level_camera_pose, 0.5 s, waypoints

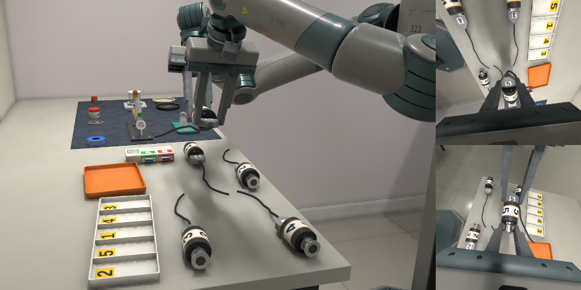R -40 243 976, 6 79 -60, -96 -11 -24, 29. L -16 224 889, -17 92 35, -97 -8 -25, 39. Camera 421, 0 30 95, 100 -1 0
R490561494506579440404489476029 L496556472483592535403492475039

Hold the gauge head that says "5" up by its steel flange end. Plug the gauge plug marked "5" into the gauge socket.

R490560495506580440404489476001 L497555472483593533404491475029
